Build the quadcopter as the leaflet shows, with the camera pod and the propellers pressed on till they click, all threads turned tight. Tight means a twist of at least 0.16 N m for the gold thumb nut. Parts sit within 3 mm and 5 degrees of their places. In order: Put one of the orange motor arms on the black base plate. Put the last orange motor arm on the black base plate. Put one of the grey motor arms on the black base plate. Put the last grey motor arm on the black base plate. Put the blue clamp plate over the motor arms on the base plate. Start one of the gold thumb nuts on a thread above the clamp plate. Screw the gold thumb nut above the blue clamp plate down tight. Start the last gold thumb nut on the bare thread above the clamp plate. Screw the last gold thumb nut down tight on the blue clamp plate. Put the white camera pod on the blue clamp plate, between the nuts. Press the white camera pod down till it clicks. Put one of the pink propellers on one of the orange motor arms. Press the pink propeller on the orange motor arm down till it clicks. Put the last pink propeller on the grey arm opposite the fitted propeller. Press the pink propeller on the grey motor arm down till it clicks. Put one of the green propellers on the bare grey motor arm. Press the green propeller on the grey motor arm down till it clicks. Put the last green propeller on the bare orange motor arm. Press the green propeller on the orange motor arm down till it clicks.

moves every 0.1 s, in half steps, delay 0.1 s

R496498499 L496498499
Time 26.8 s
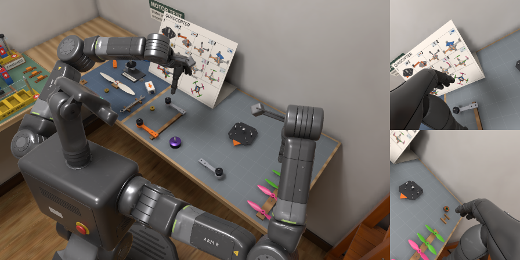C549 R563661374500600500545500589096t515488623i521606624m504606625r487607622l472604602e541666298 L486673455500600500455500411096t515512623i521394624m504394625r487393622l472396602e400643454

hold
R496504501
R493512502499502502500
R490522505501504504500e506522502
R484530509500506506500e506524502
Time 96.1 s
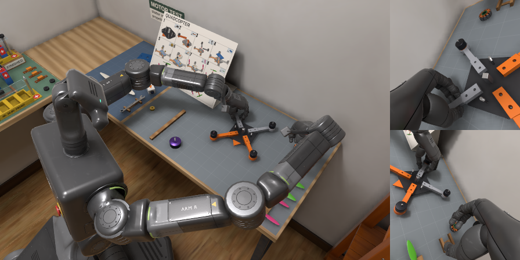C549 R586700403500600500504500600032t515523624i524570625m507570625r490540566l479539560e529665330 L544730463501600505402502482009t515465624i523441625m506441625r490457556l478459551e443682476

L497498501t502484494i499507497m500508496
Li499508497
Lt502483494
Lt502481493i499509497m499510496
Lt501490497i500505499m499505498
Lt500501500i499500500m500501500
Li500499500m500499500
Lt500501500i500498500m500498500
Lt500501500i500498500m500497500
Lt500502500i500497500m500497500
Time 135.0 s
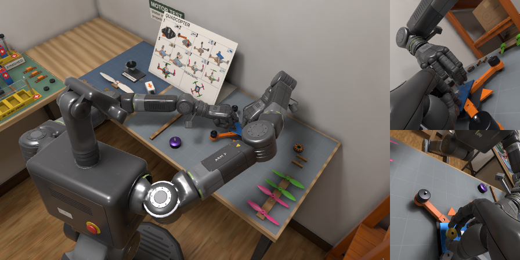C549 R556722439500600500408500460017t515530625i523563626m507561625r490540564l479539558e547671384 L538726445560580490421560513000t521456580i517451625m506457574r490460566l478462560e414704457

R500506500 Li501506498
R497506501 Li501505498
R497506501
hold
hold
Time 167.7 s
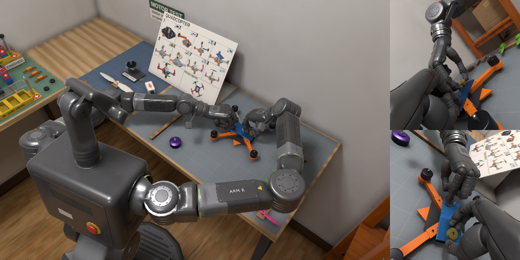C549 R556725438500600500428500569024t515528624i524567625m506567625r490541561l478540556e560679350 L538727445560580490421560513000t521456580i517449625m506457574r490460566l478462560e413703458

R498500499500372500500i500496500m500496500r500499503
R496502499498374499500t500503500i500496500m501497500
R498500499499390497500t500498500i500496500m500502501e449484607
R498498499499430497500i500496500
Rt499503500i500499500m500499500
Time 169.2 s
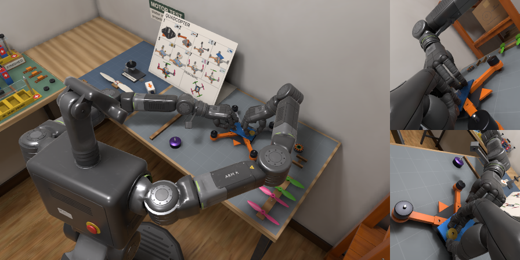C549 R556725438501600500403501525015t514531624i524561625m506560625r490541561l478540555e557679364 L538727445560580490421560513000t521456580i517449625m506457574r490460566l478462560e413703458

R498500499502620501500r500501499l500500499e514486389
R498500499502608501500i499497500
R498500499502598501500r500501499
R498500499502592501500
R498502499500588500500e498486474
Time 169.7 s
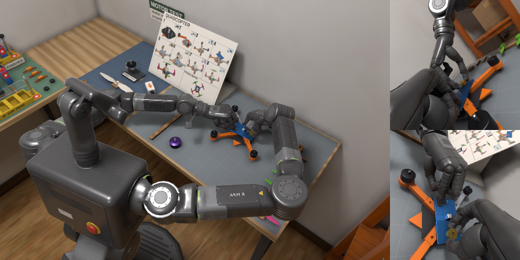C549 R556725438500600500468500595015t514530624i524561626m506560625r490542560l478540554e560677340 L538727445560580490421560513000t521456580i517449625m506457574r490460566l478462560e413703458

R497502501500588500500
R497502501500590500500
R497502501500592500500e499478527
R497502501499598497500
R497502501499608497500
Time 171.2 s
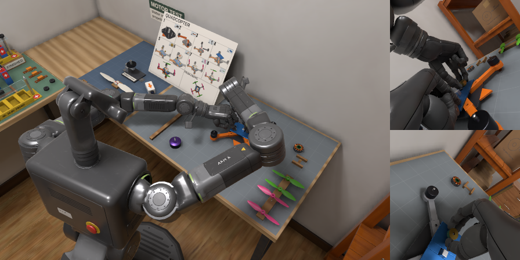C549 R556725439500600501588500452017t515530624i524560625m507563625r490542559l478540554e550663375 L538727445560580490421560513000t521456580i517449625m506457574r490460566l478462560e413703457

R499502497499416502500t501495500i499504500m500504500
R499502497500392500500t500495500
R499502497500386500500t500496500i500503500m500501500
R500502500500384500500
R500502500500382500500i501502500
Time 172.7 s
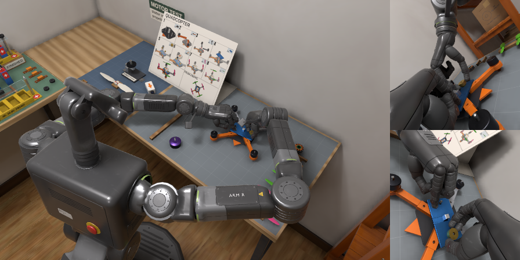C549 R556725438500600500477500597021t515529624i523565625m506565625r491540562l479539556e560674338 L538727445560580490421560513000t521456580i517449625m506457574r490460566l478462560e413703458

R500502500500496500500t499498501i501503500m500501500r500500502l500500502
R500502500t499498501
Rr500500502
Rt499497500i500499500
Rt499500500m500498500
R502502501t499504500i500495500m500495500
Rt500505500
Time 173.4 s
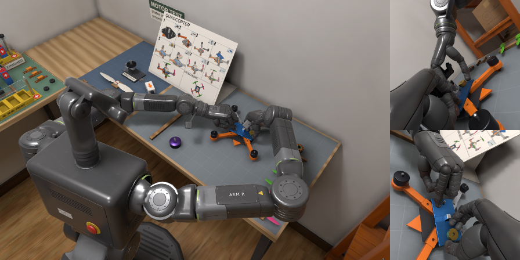C549 R556725438500600501469499595025t515527624i524568625m506566625r491540566l478539560e560674339 L538727445560580490421560513000t521456580i517449625m506457574r490460566l478462560e413703458

R500502500498500499500t500505500i499495500m500495500
Rt501505499i499497499m500498499
Rt503524491i498489496m499490495r499501498l501501498
R499502502500502500500t505538481i497482493m499483491r500500497
R497500501500526500500r500500497l501501497
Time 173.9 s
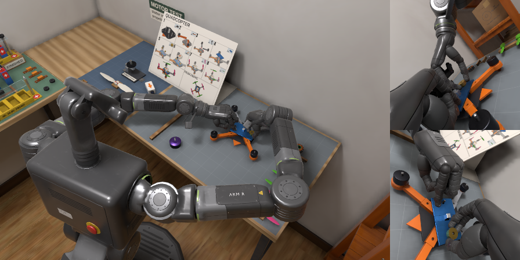C549 R557725438500600500469500595014t513532624i523562624m506560624r490540565l479539559e560674339 L538727445560580490421560513000t521456580i517449625m506457574r490460566l478462560e413703458

R497500501500558500500t507535483i498483494r500500497
R499500502500578500500t508532485i498485495m500486494r500500497l500500498
R499500502500584500500t511527488i498489496m500488495r500500497l500500498
R499500502500586500500t513522492i498493498m500491496r500500497l500500498
R500500500500588500500t514515496i499496499m499493498r500500497l500501498e502508524 Le504508495
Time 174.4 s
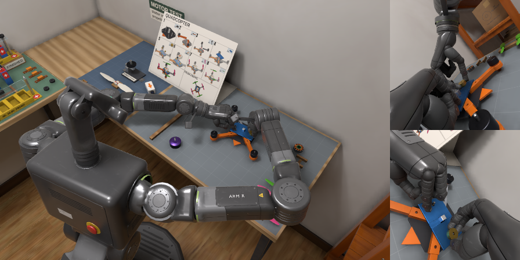C549 R556725438500600500514500599010t507535623i524559624m507560624r490540561l479540555e560673337 L538727445560580490421560513000t521456580i517449625m506457574r490460566l478462560e413703458

R499500502500600500500t514511497i499497499m499494498l500501498e502520545
R499502502499614502500t511509498i499497499m499495498r500500498
R497500503500592500500t504504499i499498499m500500499r500501500
R496500505501548498500t499500500i500499500m501502501r500500501l500499501 Li500501499
R497500503498516499500t500499500i499500500m501503501
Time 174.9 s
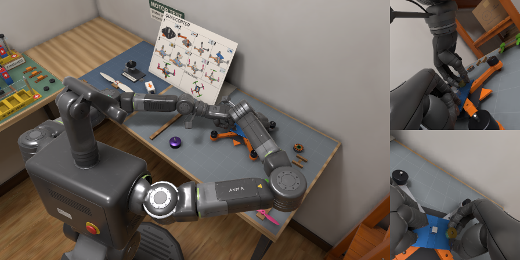C549 R557725438500600501584499554012t508534623i524561625m506559624r491541558l479541553e560674349 L538727445560580490421560513000t521456580i517449625m506457574r490460566l478462560e413703457

Rt502498500i500501500m501503501
Rt502497500i500502500m500504500
Rt502496500i500504500m500505500
Rt505494501i500506500m500507500r500500503l500500502
Rt506495501i500507500m500503500r500500504l501499503
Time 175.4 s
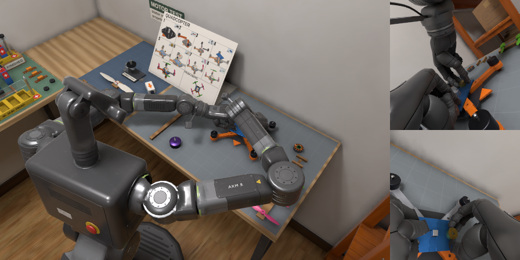C549 R556725438500600500586500551021t508529623i524564625m507565625r491540559l478540554e559674350 L538727445560580490421560513000t521456580i517449625m506457574r490460566l478462560e413703457

Rt506497501i499507500r500499503
Rt505498501i500501500r500500502l501499503
Rt504498501i500497500r500500502l500500502
Rt504499501i500496501
Rr499500502l500500501
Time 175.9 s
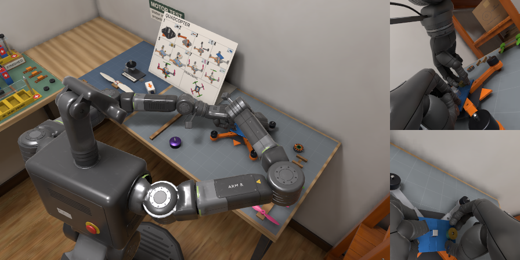C549 R556725438500600500586500551028t515526624i524569625m507568625r491540564l479539558e559674350 L538727445560580490421560513000t521456580i517449625m506457574r490460566l478462560e413703457

Rl500500501
hold
R499502502500486500500t501499500
R499504502500446500500
R500504500500408500500t500499500
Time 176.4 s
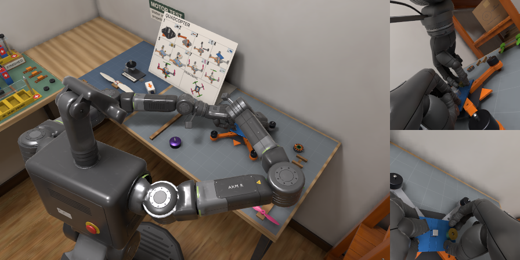C549 R556725439500600500578500563027t518526625i523567626m507568625r490540565l479539559e560675347 L538727445560580490421560513000t521456580i517449625m506457574r490460566l478462560e413703457

R501502496500396500500t499500500
R501502498500400500500t498500500i500501499
R500502500500404500500t498500500
R500502500502406501500t498500500
R502502501502410501500
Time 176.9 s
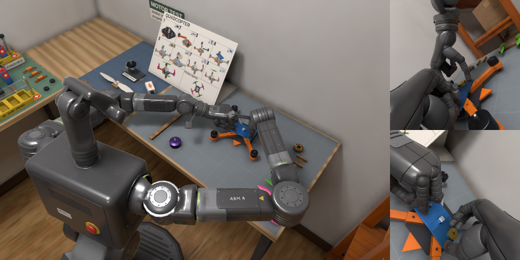C549 R556725438500600499504501600027t517526624i523568625m507567625r490540565l479539559e560678337 L538727445560580490421560513000t521456580i517449625m506457574r490460566l478462560e413703457

R502502501502424501500t498504500i500498501m499496501e501504515
R499502502502454501500t498505500
Ri500497500m500495500
R500502500500496500500t499505500i500495500m500496500
Rt500506499i500497500m500497499
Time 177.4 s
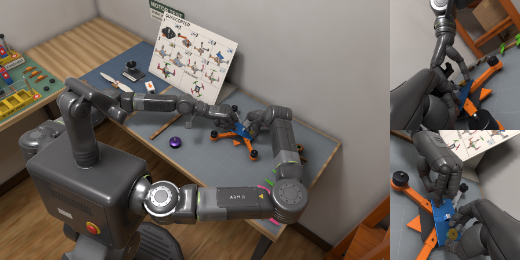C549 R556725439500600500470500595020t516529625i523565625m506563625r490540565l479539559e560679339 L538727445560580490421560513000t521456580i517449625m506457574r490460566l478462560e413703458

Rt501523491i499490496m499490495r500501498l500501498
R500504500500512500500t503531486i498487494m499486492r500500497l501500497
R500502500500544500500t502527489i498489496m500488494l501501497
R499502502500574500500t503529488i498488496m500486494r500500497l501501498
R501502503501588498500t503530486i498487495m499484492r500500497l501501498
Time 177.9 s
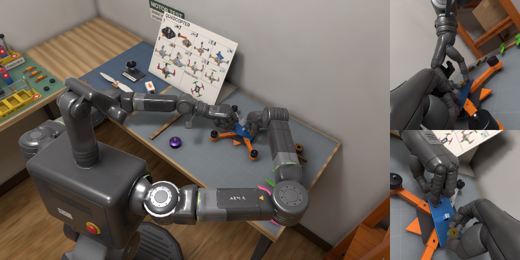C549 R556725438500600500487500599013t515533624i523561624m506562625r490540563l479540556e560678338 L538727445560580490421560513000t521456580i517449625m506457574r490460566l478462560e413703458

R502502501501592498500t505527488i498490496m499485493l500500498
R504502501500594500500t506521492i499496498m499488495r500501497l500500498
R504500501500600500500t508519493l500500498e500506542
R504502501500614500500t510519493r500501497l500501498
R504500501501598498500t505510497i499497499m500494497r500500499l500500499
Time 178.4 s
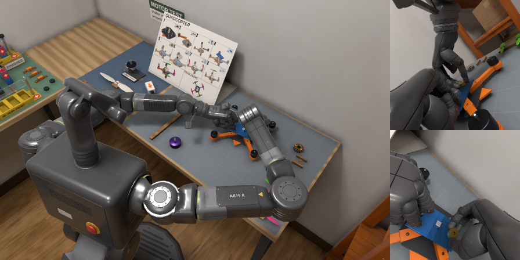C549 R556725438500600500563500578012t510534623i524560624m506562625r490541558l478540553e560678341 L538727445560580490421560513000t521456580i517449625m506457574r490460566l478462560e413703458

R504500501501556498500t501500500i500499500m501500500r500499501l500500501
Rt500499500i500499500m500503501
Rt501498500i500501500m500504501
Rt502498500i500502500m500504500r500500501
Rt502498500i500503500m500503500
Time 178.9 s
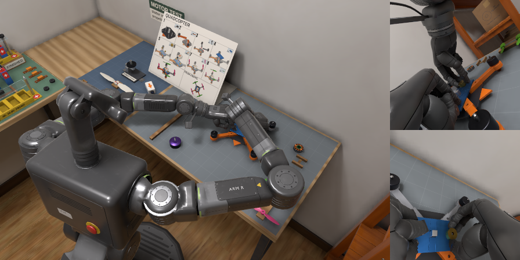C549 R557725438500600501586499551016t508532623i524562624m506563625r490540559l478540553e560678349 L538727445560580490421560513000t521456580i517449625m506457574r490460566l478462560e413703457

Rt503497500m500503500
Rt503497501i499500500m500501500
Rt502497501
hold
Rt502498500i500499500
Li501502499
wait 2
Li500502499
R498500499500476500500
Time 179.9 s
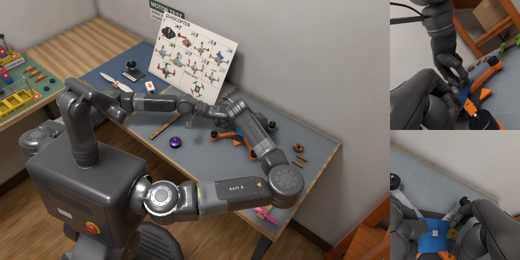C549 R557725439500600501586500552021t511528623i523562624m506566625r490540560l478540554e560678350 L538727445560580490421560513000t521456580i517449625m506457574r490460566l478462560e413703457

R498500499499432502500t500500501
R500500500500402500500
R501500498500398500500t499500500
R500502500501402498500t498500500
R500502500502406501500e499502477
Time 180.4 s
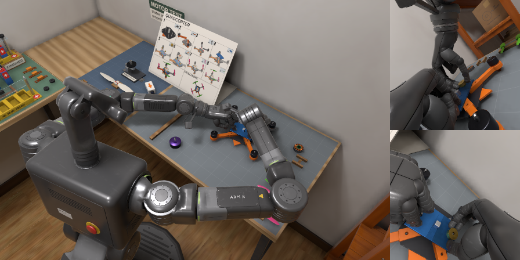C549 R556725438500600499546501589021t512529623i523563624m506566625r490540560l478540554e560680339 L538727445560580490421560513000t521456580i517449625m506457574r490460566l478462560e413703457

R502500501502408501500
R504500501502412501500t500499500i500503501m500501501r500500502l501499502
R501500503502430501500t504503501i500503501m500497501r500500507l501499506
R497500501502464501500t504503501m500496501
Rt503503501m500496501
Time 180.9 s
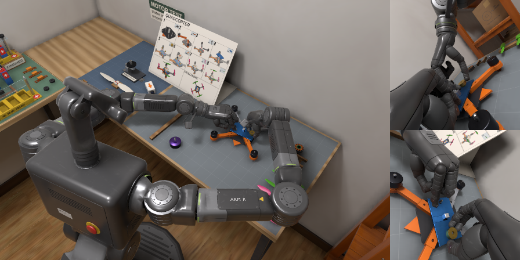C549 R557725438500600500474500596021t512529624i523564625m506565625r490540562l479539556e560681339 L538727445560580490421560513000t521456580i517449625m506457574r490460566l478462560e413703457

Rt502510497i500496499m500496498r500501500 Li500502499
Rt504529488i498486496m499488494r500500497l500500498
Rt505531486i498485495m499487493
R497500501500520500500t506532485i498485495m499486493r500500497l501500497
R499500502498554499500i498486495r500500497 Li500502499
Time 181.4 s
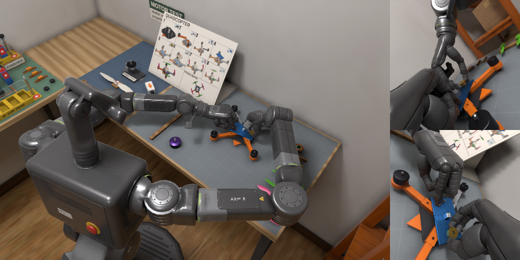C549 R557725438500600501469499595013t513533623i523562624m506560624r490540564l479539558e560681339 L538727445560580490421560513000t521456580i517449625m506457574r490460566l478462560e413703457

R499500502498580499500t507531486i498486495r500500497l501500498
R499500502500592500500t510528488i498488496m500488495r500500497l500500498
R499500502500592500500t513524491i498490497m501489496r500500497l500500498
R499500502500594500500t513518494i498492498m501492497l500500498e501504528
R497500503500606500500t513514495i497493498m501495498r500501498l500501498
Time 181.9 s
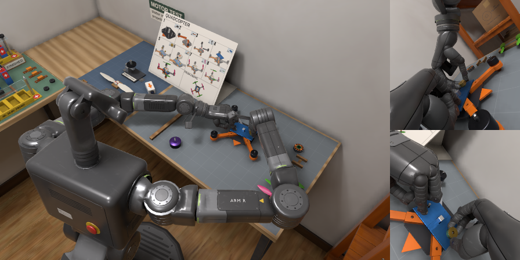C549 R557725438500600500530500595008t508536622i525560624m505558624r490540560l479539554e560680337 L538727445560580490421560513000t521456580i517449625m506457574r490460566l478462560e413703457

R497500503500616500500t511509498i498496499m500497499r500500498l500500498
R495500503500584500500t505503500i499498500m500499500r500500499l501500500
R492500506498540499500t501499501i501500500m500502501r500500501l500500501
R494500504498510499500t502497501i501502500m500504501 Li500502499
Rt503497501i501503500r500500501l500500501
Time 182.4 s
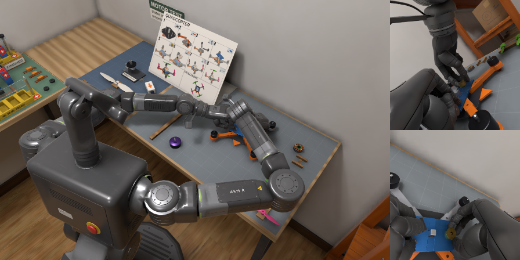C549 R557725438500600501585499552007t504537622i524560624m506557624r491540558l479540553e560681349 L538727445560580490421560513000t521456580i517450625m506457574r490460566l478462560e413703458

Rt504496500i500504500m500504500
Rt505493500i500506500m500505500r500500501l500499501 Li500502499
Rt508492501i500506500m500507500r500500503l500499502
Rt509492502i499506501m500505501r500500504l501499503
Rt509494502r499500504l500500502 Li500502499
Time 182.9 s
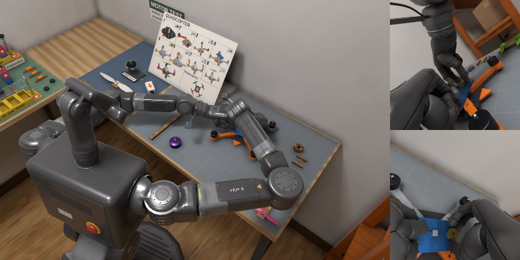C549 R557725439500600501586499552024t510528623i525568624m506566624r491540561l479539555e560681350 L538727445560580490421560513000t521456580i517449625m506457574r490460566l478462560e413703458

Rt508495502i499500501r499501503l500500502
Ri500497500r500500502l500500502
Ri500497500r500500502
Rt502499500l500500502
Rt501499500
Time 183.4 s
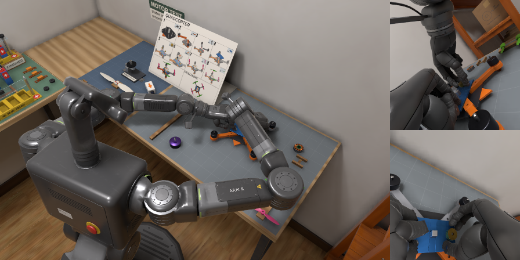C549 R557725438500600501586500552029t518524625i524567625m506567625r490540565l479539558e560680350 L538727445560580490421560513000t521456580i517449625m506457574r490460566l478462560e413703458

Rt500500501
R497502501500486500500t499500500
R498502499500456500500t499501500
R498504499498430499500t498501499
R501502498498418499500
R501502498500430500500t497504500i500495500m500495500
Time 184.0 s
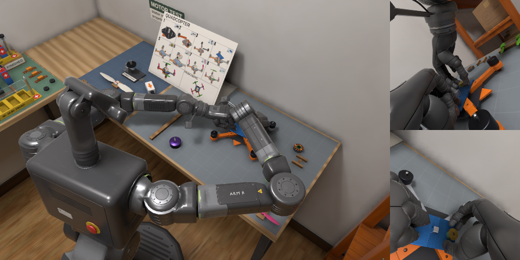C549 R556725439500600500564500576027t518526624i524567625m506567625r490540566l478539560e561682342 L538727445560580490421560513000t521456580i517449625m506457574r490460566l478462560e413703458

R500502500502460501500t498504500
Rt499504500i500495500m500495500
Rt499504500i500497500m500497500
Rt499505500i500498500m500499500
Rt500507498i499497499m500497499 Li500502499
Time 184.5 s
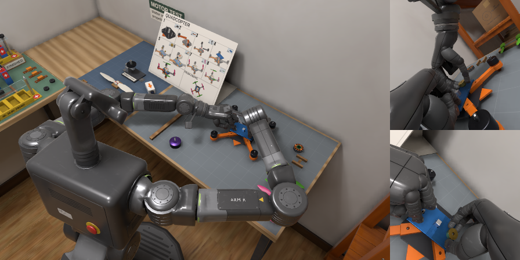C549 R556725439500600500544500590018t516529624i524562625m506562625r490540566l478539560e561682339 L538727445560580490421560513000t521456580i517449625m506457574r490460566l478462560e413703458

Rt501519494i498491497m499491496r500501498l501501498
Rt502525490i498487495m499487494r500500497
R500502500501514498500t502523491i498488496r500500497l501501497
R502502501500544500500t502523491i498488496r500500497
R502502501500572500500t502520493i498489497m500490496r500500497l500500498
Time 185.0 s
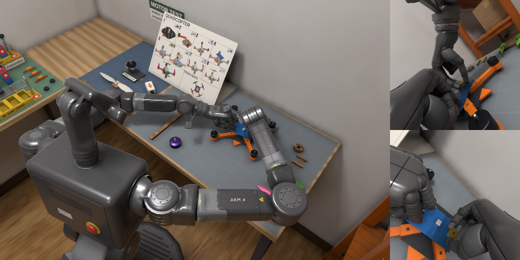C549 R556725438500600501549500587012t514533624i524560625m506560625r490540563l479540557e561682339 L538727445560580490421560513000t521456580i517449625m506457574r490460566l478462560e413703458

R502502501498584499500t504518494i498490497r500500497l500500498
R503502499499572497500t506516495i498493498m500492497r500500497l500500498
R503502499498542499500t509513496i499495498m500493497l500501498
R503502499500516500500t511510498i499497499m500495498r500501497l500501498
Rt511507498i499498499l500501498
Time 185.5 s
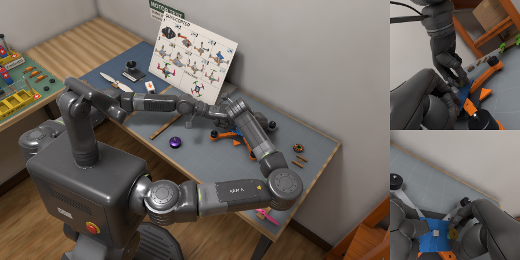C549 R556725439500600500585500552013t509532623i524558625m506561625r490540559l478541553e560682350 L538727445560580490421560513000t521456580i517449625m506457574r490460566l478462560e414703458

R501502498l500501498
Rt507506499m500497499r500501499
Rt501503500i500498500m500499500r500501500l500500501
Rt498500500i500499500m500501500r500500501
Rt499499500i500501500m500502500r500499501
Rt500498500i500502500m500502500
Rt500498500i500503500m500503500
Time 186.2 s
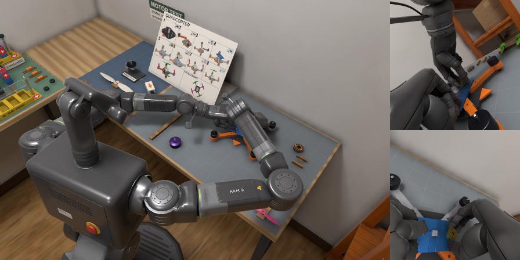C549 R557725438500600501586500551017t510530624i524561625m507562625r490541558l478541553e560682350 L538727445560580490421560513000t521456580i517449625m506457574r490460566l478462560e413703458

Rt501495500i500506500m500505500r500500501l500499501
Rt503495500i500507500r500499504l501498503
Rt505495501i500507500l500500503
Rt505496501i499505500r500498503l500501503
Rt505497501i499504500r500500502l500500503
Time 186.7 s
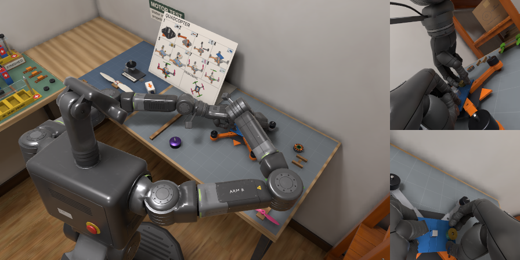C549 R557725438500600501586500551027t513526624i524568625m507567625r490540561l478540555e560682350 L538727445560580490421560513000t521456580i517449625m506457574r490460566l478462560e413703458

Ri500499500r500500502
Rt504498501r500500502
Ri500497500r500500502l500500501
hold
Rt502499500r500501502l501499501
R497502501500478500500t501499500l501499501e502494482
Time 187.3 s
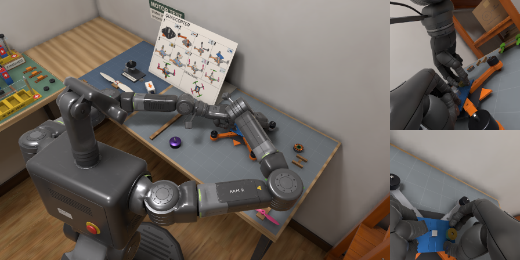C549 R557725438500600501586500551028t517524625i523567625m507567625r490540565l478540559e560682350 L538727445560580490421560513000t521456580i517449625m506457574r490460566l478462560e413703458

R497504501498434499500
R500502500498400499500
R501502498500394500500t498499500
R501502498502398501500t497504500i500499500m500498500
R500502500502402501500t498511498i500496500m500495499r499500498l500500498
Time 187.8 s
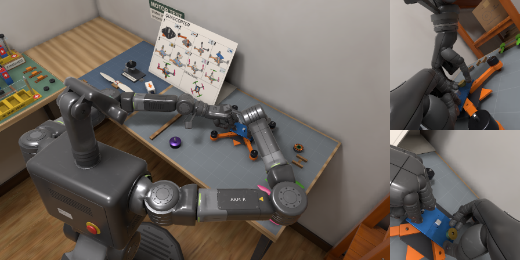C549 R556725438500600499538501593028t517524624i523567625m507567625r491540566l479539560e561682340 L538727445560580490421560513000t521456580i517449625m506457574r490460566l478462560e413703458

R500502500502406501500t499516496i500493499m499493498r500500497
R499502502502408501500t500514496i499493498m499493498r500500497l501500497e500502513
R499500502502434501500t502526489i498487495m499488494r500500497
Rt504541477i497478491m499481490r500500497l500500498
R497500501500492500500t504544473i497476489m499481489r500500497l500500498
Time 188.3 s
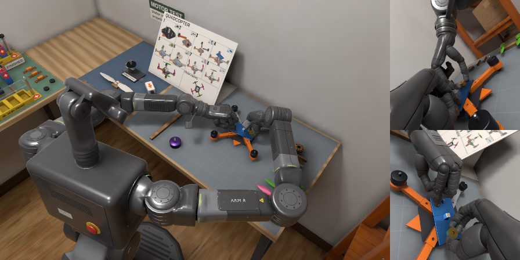C549 R557725438500600500470500595012t518534623i523562624m504559623r490540562l479539556e561683339 L538727445560580490421560513000t521456580i517449625m506457574r490460566l478462560e413703458

R499500502500502500500t504544473i497475489m501481490r500500497l500500498
R499500504500530500500t504542475i497477490m501482491r500500497l501501498
R496500501498564499500t502540477i497478491m497483492l500501498
R497500501500586500500t502535482i496483494m499486494r500501498l500501498
R501500503500594500500t504528488i496490497m502488495r500501498l500501498
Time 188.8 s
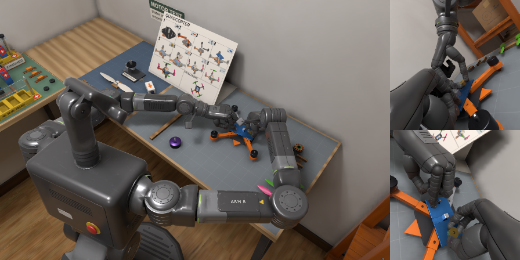C549 R556725438500600500503500600007t512536622i527558624m502558623r491540558l479540553e560683337 L538727445560580490421560513000t521456580i517449625m506457574r490460566l478462560e413703458

R501500504500596500500t505518493i495494498m504493497r500501497l500501498
R502502507501604498500t505510497i496496499m502494498l500501498e500516542
R501502504500616500500t504505499i498498499m500498499r499501499
R501500503500610500500t503504499i499499499m500498499
R502500501501568498500t502502500i500501500m500499500r500500501l500500501
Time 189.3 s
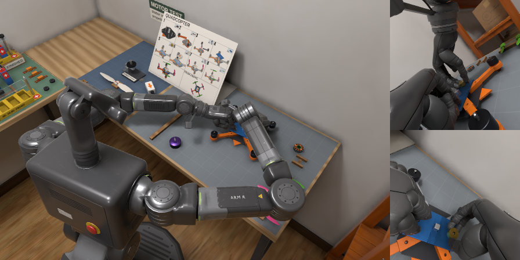C549 R556725438499600500573500568013t510533623i524561625m506562625r490541555l478542550e560685344 L538727445560580490421560513000t521456580i517449625m506457574r490460566l478462560e413703458

R499500502501528498500t502501500i501501500
Rt502500500i501502501m500501500 Li501503499
Rt502499500m500502500
Rt502498500i500503500m500503500
Rt504494500i500507500m500504500r500499502l500500501
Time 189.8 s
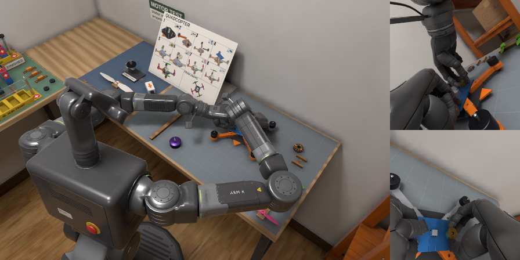C549 R557725438500600500586500552017t510531623i525562625m506563625r490541556l478542551e560685350 L538727445560580490421560513000t521456580i517449625m506457574r490460566l478462560e413703458

Rt505494500i499508500r500499504l501497503
Rt506494501i499507500r500499507l500499504
Rt505496502i499505501m500502501l501499506
Rt502498501i499502501r499500506l501499506 Li500503498
Rt501508499i499496500m500496499r499501502l501499503
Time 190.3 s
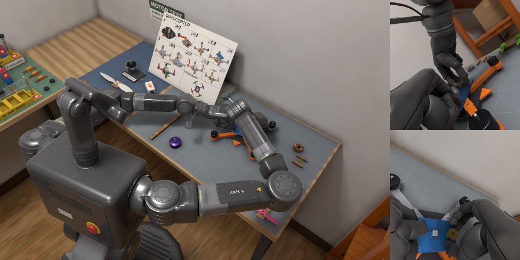C549 R557725439500600501586500551029t516525624i524572625m506567625r491540563l479540557e560685350 L538727445560580490421560513000t521456580i517449625m506457574r490460566l478462560e413703458

Rt501519495i499490498m500491497r500501498l500500498
Rt501523493i499488497m499490496r500500497
Rt499495501i501500500m500505501r500500502l500500501
R502500501500498500500t499492502i501504502m500507502r500500502l500500502
R502500501500474500500t498491502i501505502m501507502r500500502
